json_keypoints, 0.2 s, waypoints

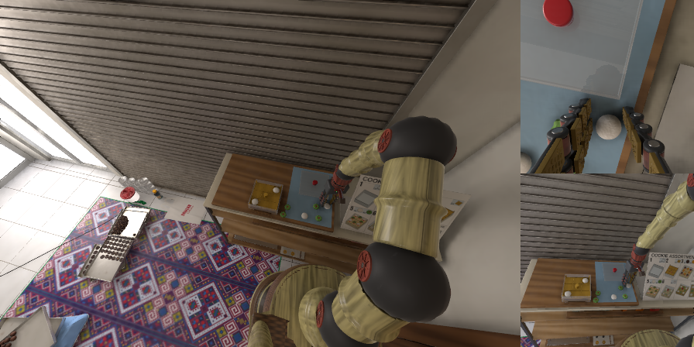R 519 -88 45, -1 0 -100, 18 -98 0, 39. Base. Camera 36 180 945, 56 9 -83, 15 -99 -1
{"arm": {"points": [520.2, -88.5, 165.3, 513.8, -59.3, 45.4, 524.4, -117.3, 45.3]}, "base": [0.0, 0.0, 0.000]}

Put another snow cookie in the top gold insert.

{"arm": {"points": [520.4, -88.5, 165.6, 515.1, -65.7, 45.7, 523.4, -110.9, 45.5]}, "base": [0.1, 0.1, 0.000]}
